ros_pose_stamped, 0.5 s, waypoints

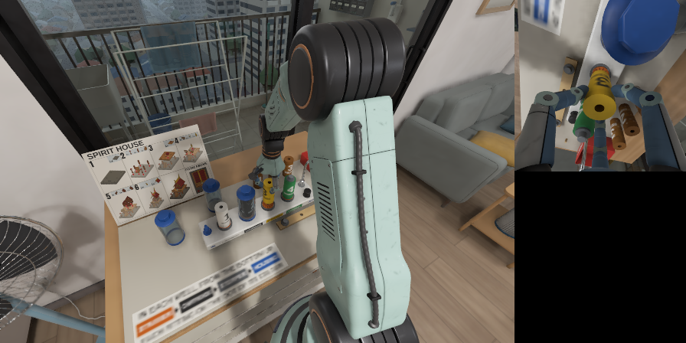R 409 -182 168, -1 1 -100, 95 -32 -1, 36, tips 0 -27 146, 23 13 146, -22 12 145. Base. Camera 35 161 749, 56 -43 -71, -61 -79 0
pose: {position: {x: 0.4095, y: -0.1825, z: 0.1684}, orientation: {x: -0.813, y: -0.583, z: 0.000, w: 0.007}}
gripper: {position: 0.0362}
thumb: {thumb_x: 0.0000, thumb_y: -0.0267, thumb_z: 0.1460}
index: {index_x: 0.0232, index_y: 0.0129, index_z: 0.1459}
middle: {middle_x: -0.0218, middle_y: 0.0124, middle_z: 0.1455}
base: {forward: 0.0000, left: 0.0000, turn_left: 0.000}

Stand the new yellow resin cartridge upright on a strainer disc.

pose: {position: {x: 0.4092, y: -0.1820, z: 0.1398}, orientation: {x: -0.812, y: -0.583, z: 0.000, w: 0.006}}
gripper: {position: 0.0214}
thumb: {thumb_x: 0.0000, thumb_y: -0.0118, thumb_z: 0.1401}
index: {index_x: 0.0060, index_y: 0.0013, index_z: 0.1379}
middle: {middle_x: -0.0051, middle_y: 0.0021, middle_z: 0.1372}
base: {forward: -0.0001, left: -0.0001, turn_left: 0.000}
